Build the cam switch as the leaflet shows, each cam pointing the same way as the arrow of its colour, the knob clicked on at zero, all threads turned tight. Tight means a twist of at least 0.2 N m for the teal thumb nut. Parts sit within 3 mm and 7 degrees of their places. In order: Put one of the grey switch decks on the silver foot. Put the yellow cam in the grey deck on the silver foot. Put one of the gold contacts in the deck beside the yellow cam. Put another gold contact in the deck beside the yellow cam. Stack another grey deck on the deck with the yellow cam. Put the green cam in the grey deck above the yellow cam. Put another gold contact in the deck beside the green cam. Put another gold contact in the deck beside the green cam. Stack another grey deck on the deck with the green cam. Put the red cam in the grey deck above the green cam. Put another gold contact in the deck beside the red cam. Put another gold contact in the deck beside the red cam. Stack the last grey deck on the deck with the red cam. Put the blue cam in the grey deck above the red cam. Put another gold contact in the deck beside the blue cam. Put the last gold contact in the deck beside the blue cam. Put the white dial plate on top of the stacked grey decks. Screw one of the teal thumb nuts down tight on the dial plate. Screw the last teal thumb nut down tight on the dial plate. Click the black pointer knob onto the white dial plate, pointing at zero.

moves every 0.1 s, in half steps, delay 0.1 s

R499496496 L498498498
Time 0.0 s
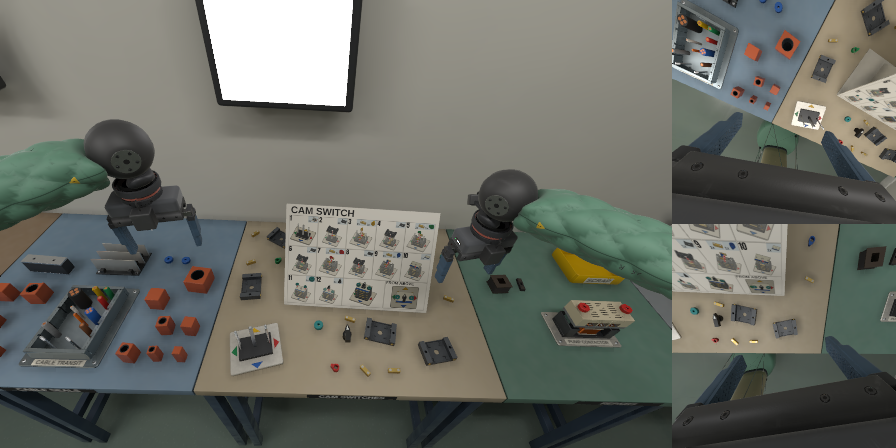C543 R575631351500600500597500523110e655570252 L419619353500600500597500523110e325583270

R499494496 L498494498
R499488496e491482513 L499488496e506496509
R498476498e491472513 L499478496e506484509
R499466496e491460513 L499468496e506474509
R499460496e491454513 L498460498e506468509
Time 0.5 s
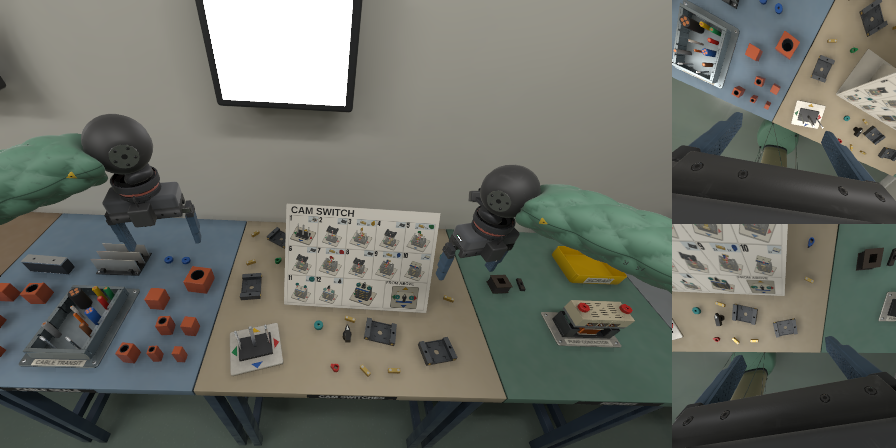C543 R575627351500600500597500523110e655566252 L419615353500600500597500523110e325579270

R499450496e491448513 L498450498e508462510
R498442498e489444512 L498442498e508456510
R498446498e489446512 L499448496e508460510
R499452496e491450513 L499454496e506464509
R499456496e491452513 L496458497e506466511
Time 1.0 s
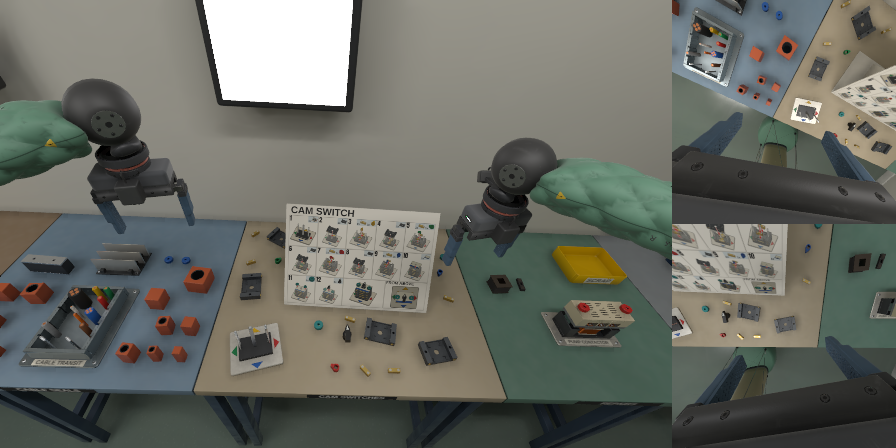C543 R575615351500600500597500523110e655555252 L419602353500600500597500523110e325568270

R498454498e491448513 L496454497e506462509
R498456498e491448513 L498456498e506462509
R499456496e491450513 L499456496e508462510
R499454496e491450513 L499456496e508464512
R499456496e491450513 L499456496e506464511
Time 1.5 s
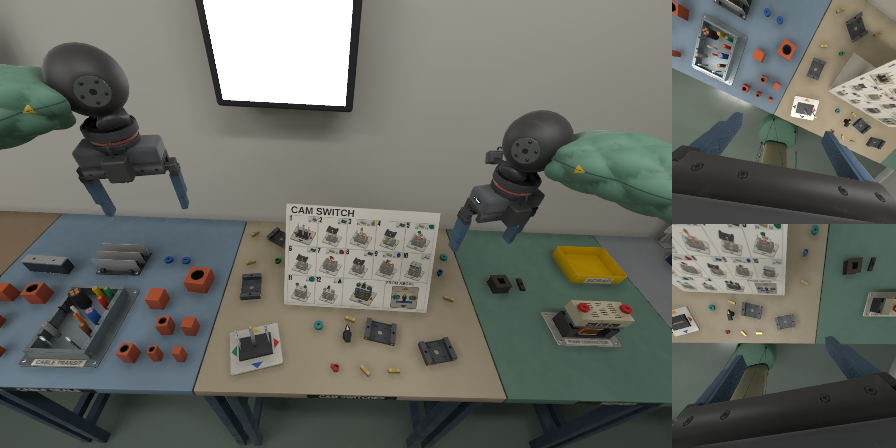C543 R575604351500600500597500523110e655544252 L419591353500600500597500523110e325557270

R499454496e491448513 L498456498e508464512
R499454496e491448513 L498454498e508462510
R499456496e491450513 L499458496e506464509
R499456496e491450515 L497456495e506464509
R499452496e491446515 L496452497e508460510
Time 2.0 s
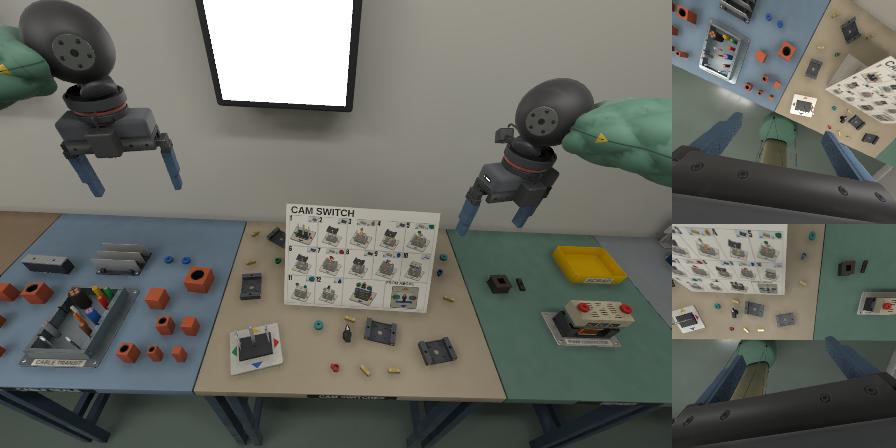C543 R575593351500600500597500523110e655533252 L419581353500600500597500523110e325546270

R499452496e491446515 L498452498e508460512
R499452496e491446515 L499454496e508460512
R499452496e491446515 L499454496e508460510
R499450496e489444514 L496452497e508460510
R499452496e489446514 L498454498e508462512
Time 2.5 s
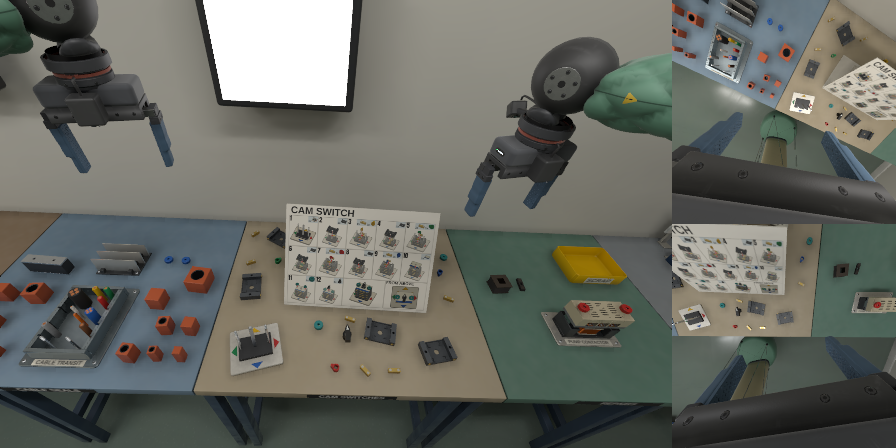C543 R575581351500600500597500523110e655521252 L419569353500600500597500523110e325534270

R499454496e491448515 L499454496e508462512
R498454498e491446515 L499452496e508460512
R498454498e491446515 L497456495e508460510
R499460496e491448515 L496462497e506464511
R499472494e491458515 L498472498e506474511
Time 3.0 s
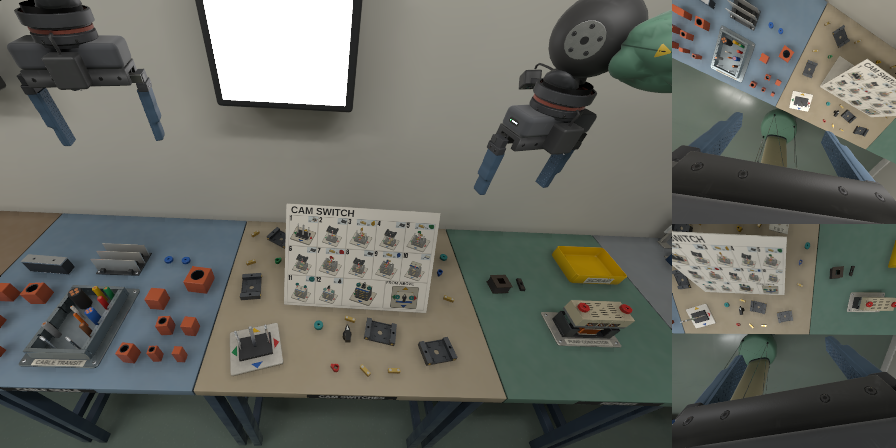C543 R575571351500600500597500523110e656510252 L419558353500600500597500523110e325523270

R499480496e491470515 L498482498e508486512
L499492496
hold
hold
hold
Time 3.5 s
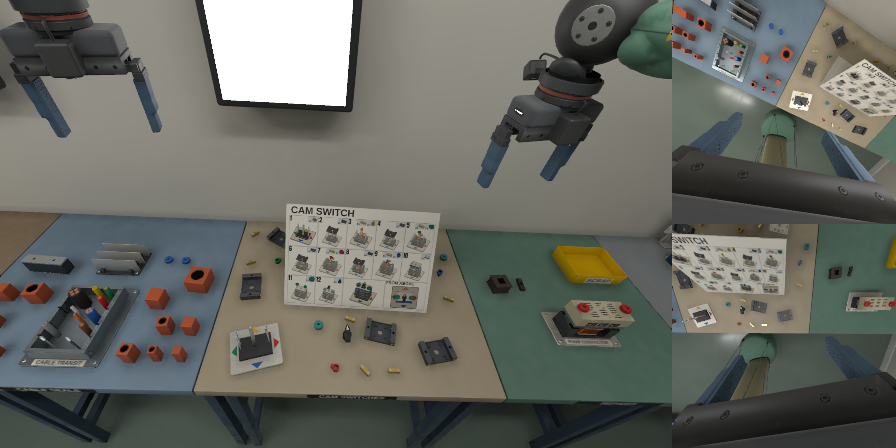C543 R575569351500600500597500523110e656508252 L419556353500600500597500523110e325520270

hold
hold
B500496503
B500490508
B499484514
B499478518
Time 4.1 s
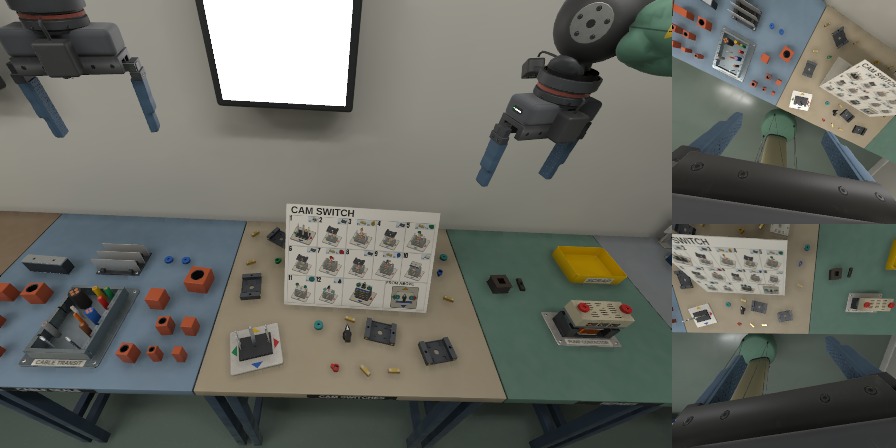C543 R574568352500600500597500524110e658508256 L419556352500600500597500524110e327520267

B499473523
B499467528
B499462532
B499458535
B499454539
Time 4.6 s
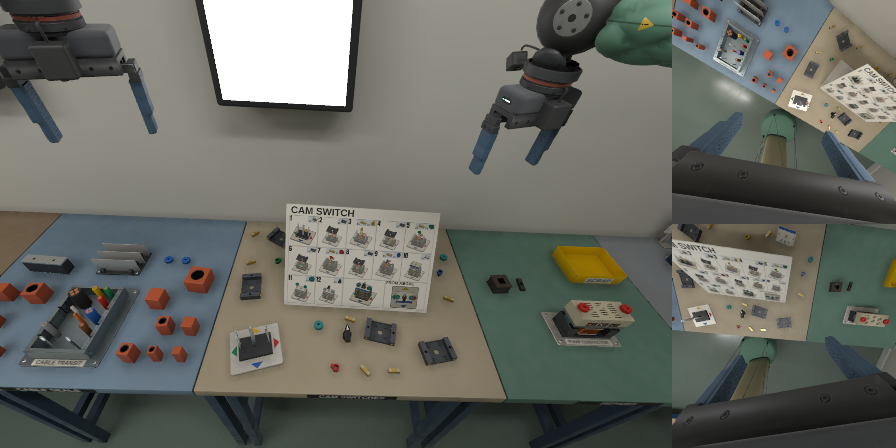C543 R574569364500600500594500534110e666508278 L419556349500600500594500533110e336520255

B499451541
B499449542
B499448543
B499448544
B499446546
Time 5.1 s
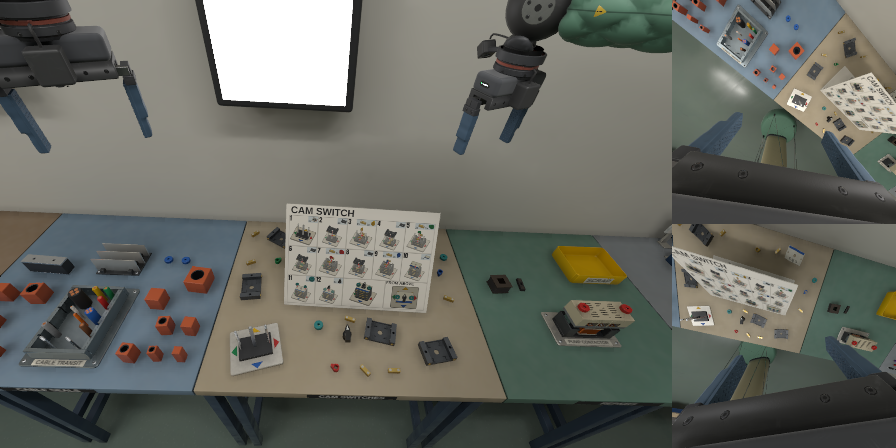C543 R570569382500600500588500547110e674508312 L419556344500600500588500547110e352520238

B499447544
B499449542
B499451542
B499454539
B499458535
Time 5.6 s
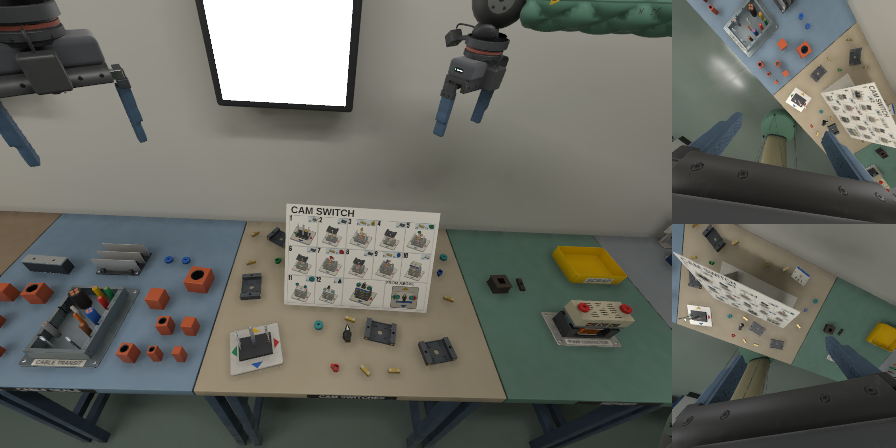C543 R563569400500600500580500561110e677507346 L420556339500600500580501561110e369520223

B499462532
R499496494 B499466529
B499471524
B499477519
B500484514
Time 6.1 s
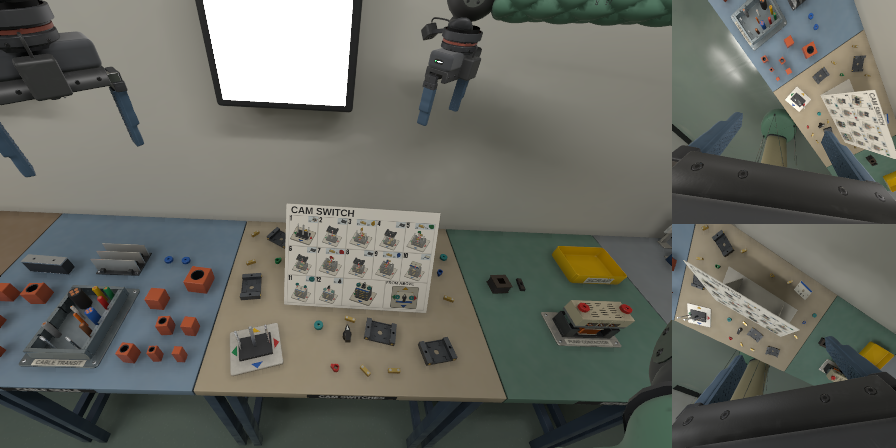C543 R557569411500600500573500569110e676507367 L421556335500600500573500568110e382520215

B500489509
B500495504
hold
hold
hold
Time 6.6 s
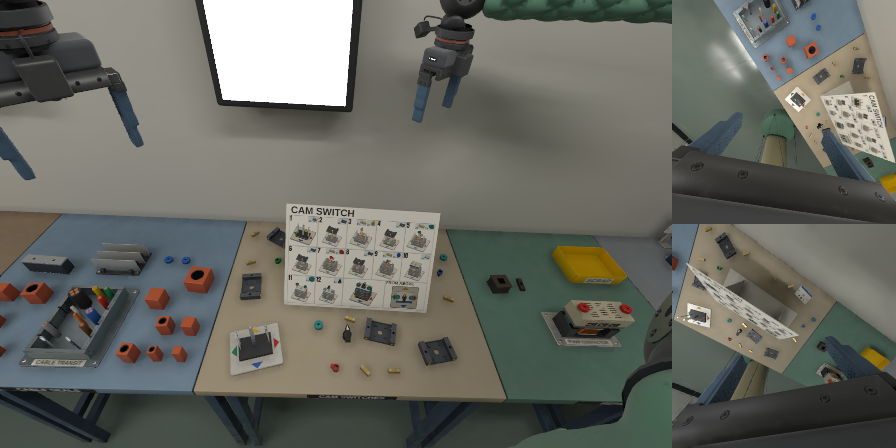C543 R555569413500600500571500570110e675507371 L421556334500600500571500570110e384520214

hold
hold
hold
hold
hold
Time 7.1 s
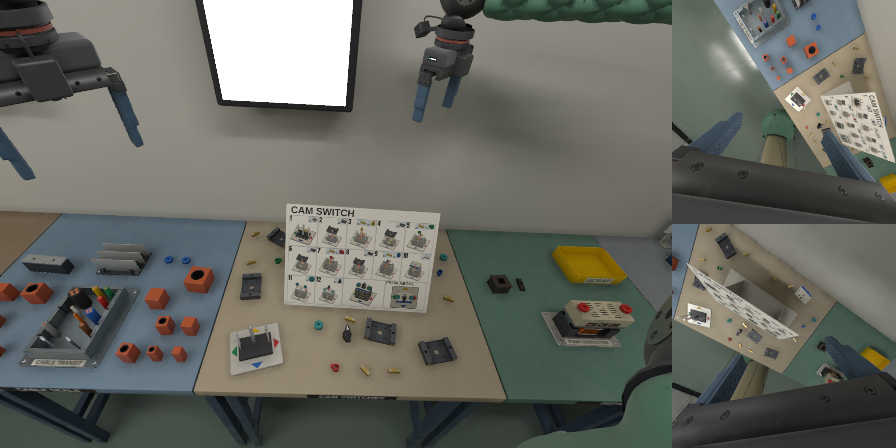C543 R556569413500600500571500570110e676508371 L422556335500600500571501570110e384520214

hold
hold
R503498496
R505500497500502500500
R509502498
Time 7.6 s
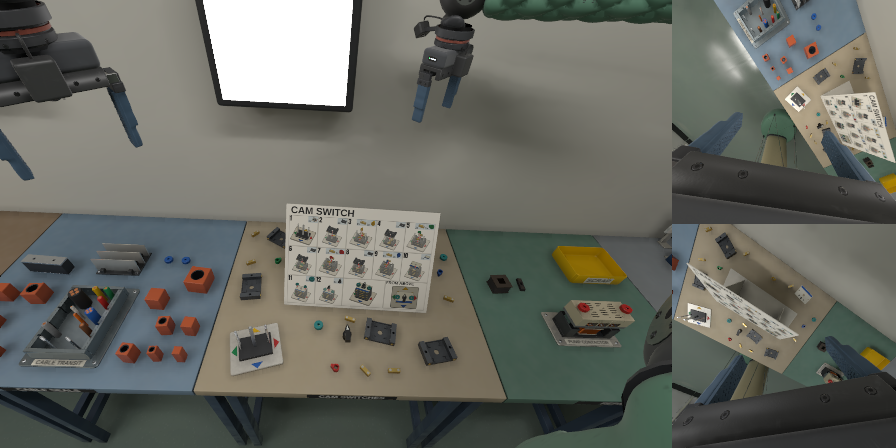C543 R555569413500600500571500570110e676508371 L421556334500600500571500570110e384520214

R511502498500504500500
R513504498500506500500e493494503
R515504497500506500500e494492501
R517506497502506500500e498496500
R519510498502508500500
